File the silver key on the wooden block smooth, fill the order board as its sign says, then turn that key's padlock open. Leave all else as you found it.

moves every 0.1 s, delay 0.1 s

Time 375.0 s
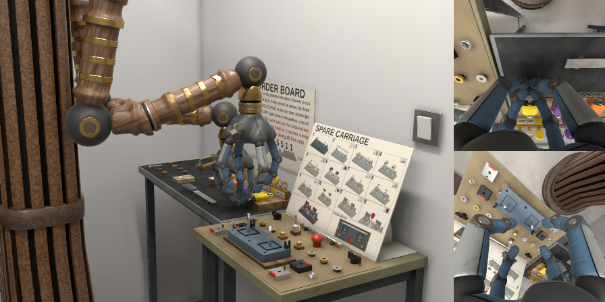C513 R515603609500600500462500592078t500451679i549500679m500548679r452500679e418560582 L510640685515599508406512531007t500514679i514500679m500486679r487500679e396562694

L504499503
hold
Lr499499500
hold
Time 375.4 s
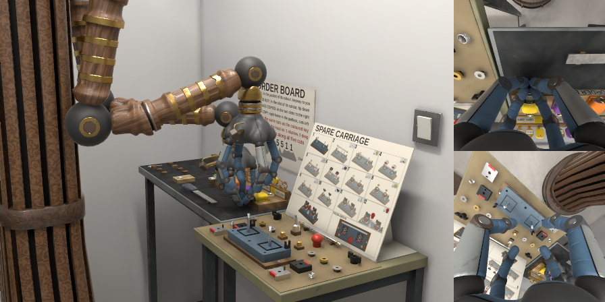C513 R514603609500600500462500592078t500451679i549500679m500548679r452500679e418560582 L511640686515599508406512531008t500514679i514500679m501487679r487501679e398562694

Lr499498500
Lm499499501
L498497499
L495494499m498499501
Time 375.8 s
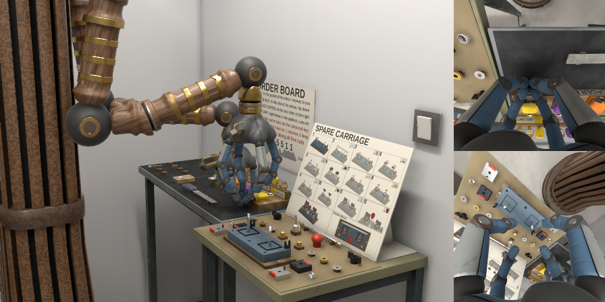C513 R515603609500600500462500592078t500451679i549500679m500548679r452500679e418560582 L511640686515599508406512531008t500514679i514500679m501487679r487501678e398562694

L491489501r499498501
L487485506m500500499r499500501
L482484517r500501500
L479487527500500501500t500502500i502500500m501498500r498501500
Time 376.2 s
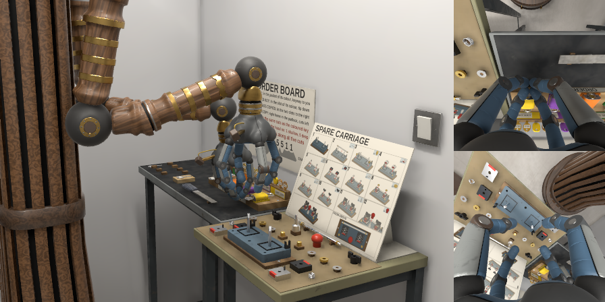C513 R515603609500600500462500592078t500451679i549500679m500548679r452500679e418560582 L508635688516598508406513531008t500514679i514500679m499486679r485499679e394563693

L475493537499499502500t500508500i508500500m500492500r493501499
L472498543t500513500i513500500m500487500r487500500
L471500545500500502500t500516500i516500500m500484500r484500500
L471500545500500502500t500511500
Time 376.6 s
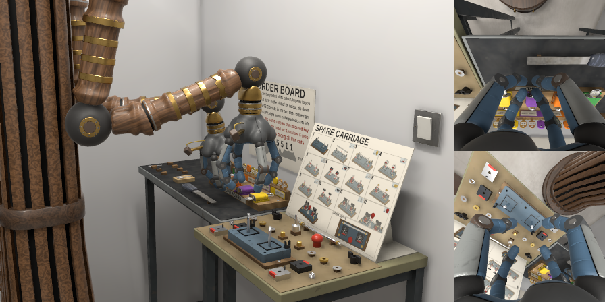C513 R515603609500600500462500592078t500451679i549500679m500548679r452500679e418560582 L495632707513599506405511530031t500526679i525500679m500475678r475500679e382563692

L471500545500500502500
L471500545500500502500
L471499544
L471499544500499502500
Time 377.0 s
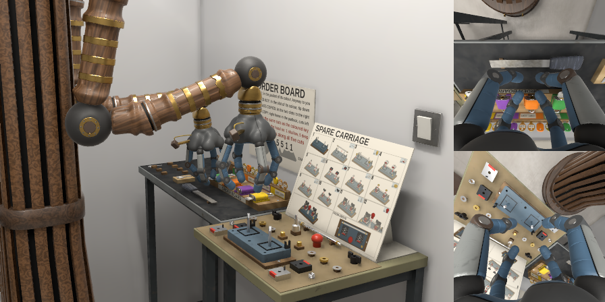C513 R515603609500600500462500592078t500451679i549500679m500548679r452500679e418560582 L483632727511599505405509530044t500532679i532500679m500468679r468500679e375562690

L471500544499499502500e494500503
L472500545
L471500544500500502500
L471499544
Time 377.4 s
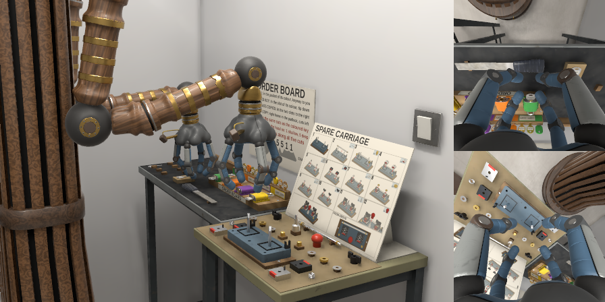C513 R515603609500600500462500592078t500451679i549500679m500548679r452500679e418560582 L470633746509600504405507530044t500532679i532500679m500468679r468500679e373562691

L472499544500500502500
L471499544
L471499544500499502500
L471499544500499502500
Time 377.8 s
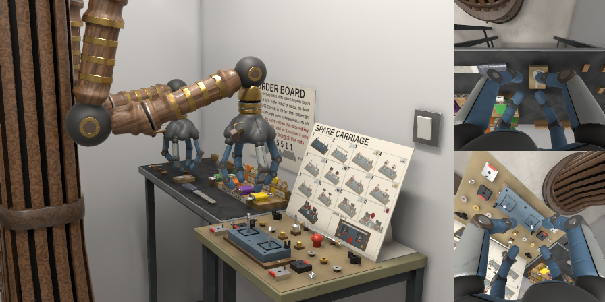C513 R515603609500600500462500592078t500451679i549500679m500548679r452500679e418560582 L457632766507600503405506529044t500532679i532500679m500468679r468500679e376563693

L472499544500500502500
L472499544500500502500
L472499544
L472499544500499502500
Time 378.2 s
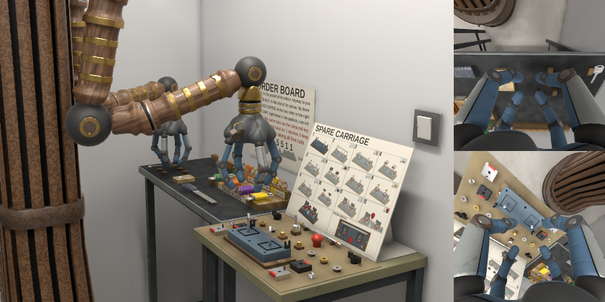C513 R515603609500600500462500592078t500451679i549500679m500548679r452500679e418560582 L447632783505600502405504530044t500532679i532500679m500468679r468500679e381563697

L471499544
L471499544500500502500
L472499544500500502500
L473498543500500502500
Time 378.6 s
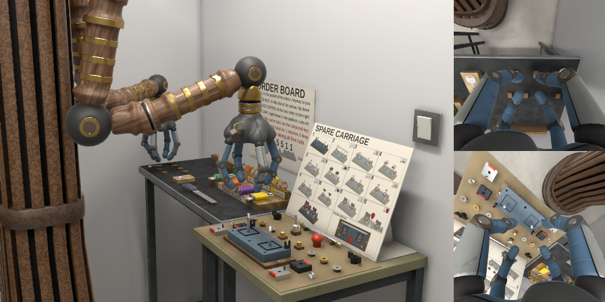C513 R514603609500600500462500592078t500451679i549500679m500548679r452500679e418560582 L433633805503600500404503529044t500532679i532500679m500468679r468500679e393562708

L474498540
L477499535501499502500
L483499525501499502500
L490498516501500502500
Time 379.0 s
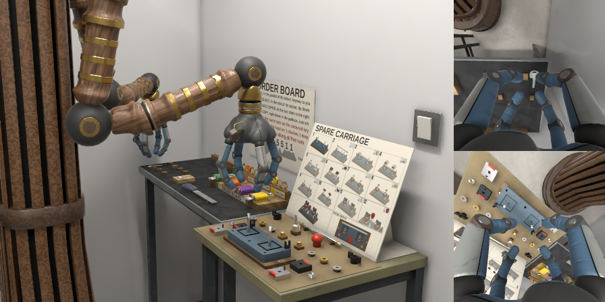C513 R514603610500600500462500592078t500451679i549500679m500548679r452500679e418560582 L423633821501600499404502529044t500532679i532500679m500468679r468500679e401559719

L495498507
hold
hold
hold
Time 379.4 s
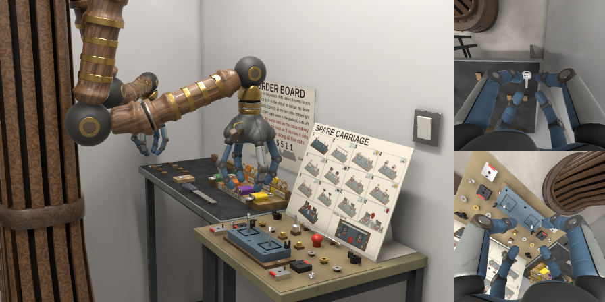C513 R514603609500600500462500592078t500451679i549500679m500548679r452500679e418560582 L422632823500600500404500529044t500532679i532500679m500468679r468500679e402559720

hold
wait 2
L500498498
hold
L500499498
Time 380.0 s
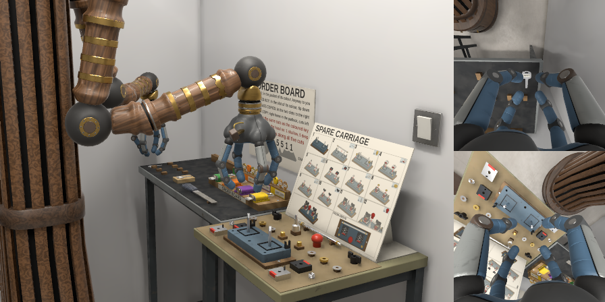C513 R514603609500600500462500592078t500451679i549500679m500548679r452500679e418560582 L422632823500600500404500529044t500532679i532500679m500468679r468500679e402559720

hold
hold
L500504499
L500510499500501500500
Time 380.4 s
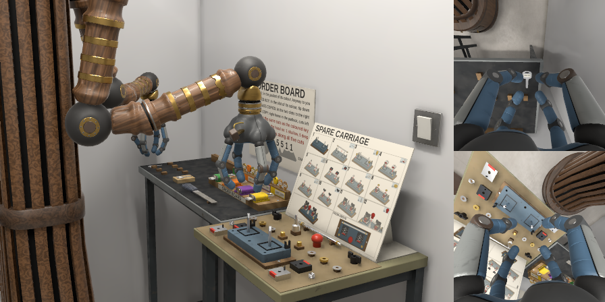C513 R514603609500600500462500592078t500451679i549500679m500548679r452500679e418560582 L422633822500600500404500529044t500532679i532500679m500468679r468500679e402559720

L500517499
L500521499500501500500
L500519499
L501514499501501500500
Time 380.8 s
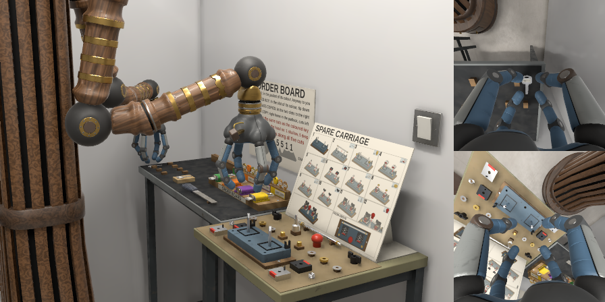C513 R514603609500600500462500592078t500451679i549500679m500548679r452500679e418560582 L422642822500600499405500530044t500532679i532500679m500468679r468500679e403559721

L501508498
L500504498
L499501499
hold
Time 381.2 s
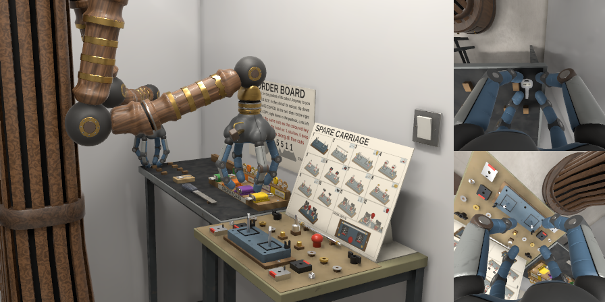C513 R514603609500600500462500592078t500451679i549500679m500548679r452500679e418560582 L422645822500600500405500531044t500532679i532500679m500468679r468500679e403559721

hold
Lt500497500i497500500m500503500r503500500
Lt500495500i495500500m500505500r505500500
Lt500495500
Lt500495500i495500500m500506500r505500500
Lt500495500i495500500m500506500r505500500
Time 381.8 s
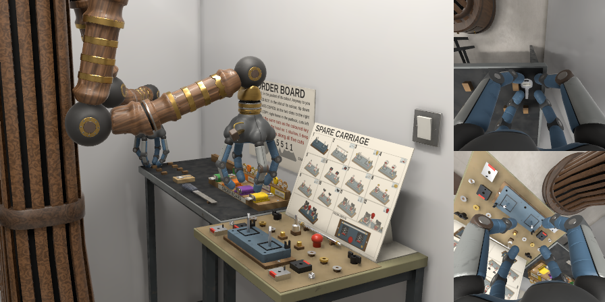C513 R514603609500600500462500592078t500451679i549500679m500548679r452500679e418560582 L422645822500600500405500531036t500527679i528500679m500471679r472500679e403559721

Lt500495500i495500500m500506500r505500500
Lt500495500i495500500m500507499r505500500
Lt500495500i495500500m500508499r505500500
Lt500495500i494500500m500508499r505500500
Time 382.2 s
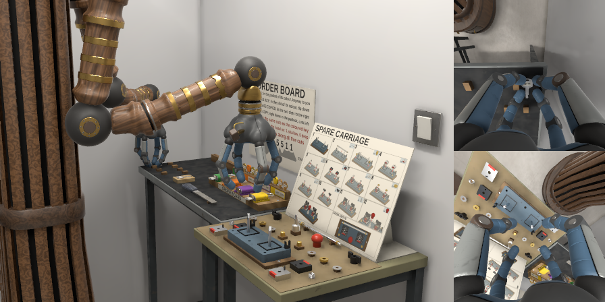C513 R515603609500600500462500592078t500451679i549500679m500548679r452500679e418560582 L422644822500600500405500531025t500521679i522500679m499475680r478500679e403559721

Lt500495500i494500500m501507500r506500500
Lt500495500i494500500m501507500r506500500
Lt500495499i496500499m501507499r506500499
Lt500494500i499499499m501508499r506500500
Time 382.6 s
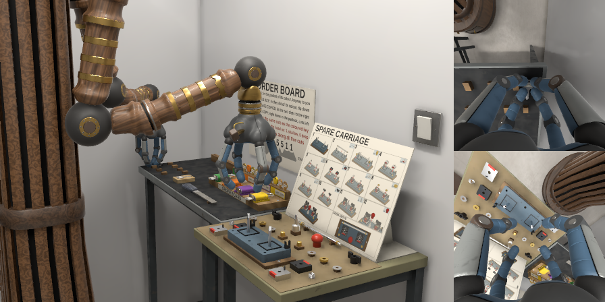C513 R514603609500600500462500592078t500451679i549500679m500548679r452500679e418560582 L422644822500600500405500531014t500515679i518501680m499481681r484500679e403559721

L499501499t500495500m501504498r506500499
Lt500496500r501500499
Lt500498498i493500497m500508496r505500497
Lt500496497i490500496m500512495r508500495
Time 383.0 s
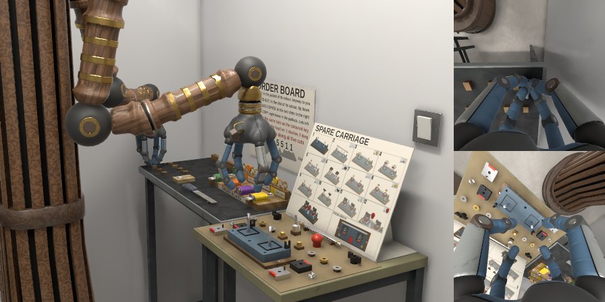C513 R514603609500600500462500592078t500451679i549500679m500548679r452500679e418560582 L422644822500600500405500531009t500511680i518500680m500482681r486500680e403559721

L499502499
Lm500511495
L498503499
hold
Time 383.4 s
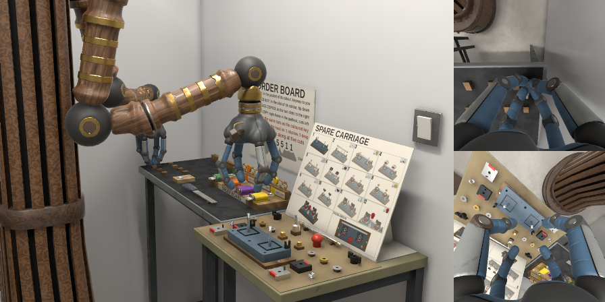C513 R515603609500600500462500592078t500451679i549500679m500548679r452500679e418560582 L423644822500600500405500531009t500512679i518501680m500483681r486500680e403559721

hold
L498501499
L498498499
L499494499
L500490499
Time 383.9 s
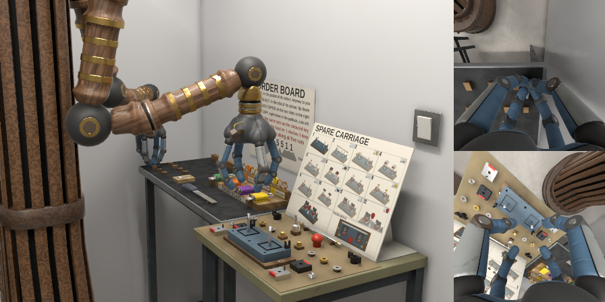C513 R515603609500600500462500592078t500451679i549500679m500548679r452500679e418560582 L422644822500600500405500531009t500512679i518501680m500483681r486500680e402559721

L500490499
L499493498
L500496498
L500498499
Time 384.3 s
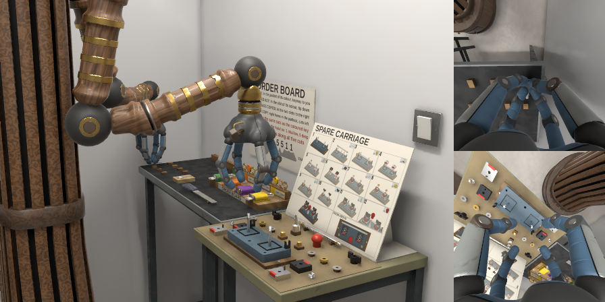C513 R514603609500600500462500592078t500451679i549500679m500548679r452500679e418560582 L422641822500600500405500531009t500512679i518501680m500483681r486500680e402559720

hold
hold
hold
L501497496
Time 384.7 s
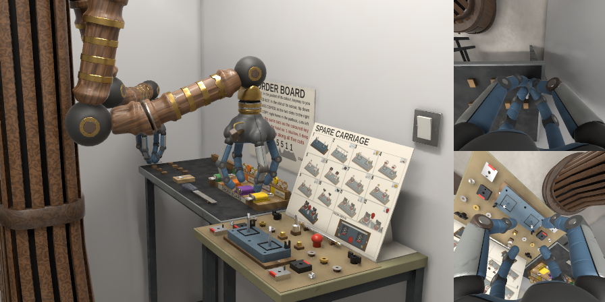C513 R514603609500600500462500592078t500451679i549500679m500548679r452500679e418560582 L422641823500600500405500531009t500512679i518501680m500483681r486500680e402559721

L504495491
L509493482
L514492473500499500500
L520494462
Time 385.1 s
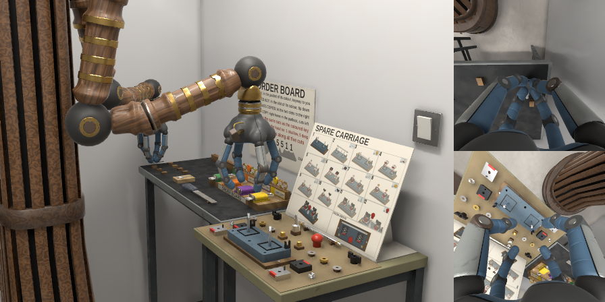C513 R514603609500600500462500592078t500451679i549500679m500548679r452500679e418560582 L425639817500600500405500531009t500512679i518501680m500483681r486500680e401560717

L524495456500499499500
L526496453
L527497452499499500500
L527498452499499500500
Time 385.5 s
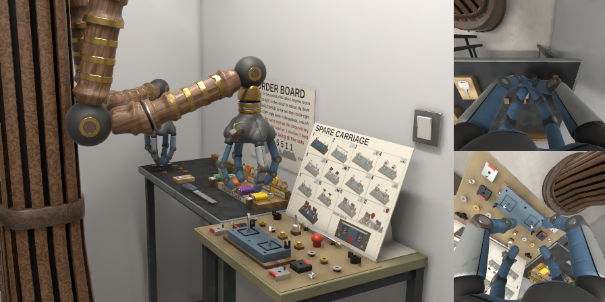C513 R514603609500600500462500592078t500451679i549500679m500548679r452500679e418560582 L437637796499600501404499529009t500512679i518501680m500483681r486500680e389563703

L527498453499499499500
L526499453499499499500
L526500452499499499500
L526500452499499499500
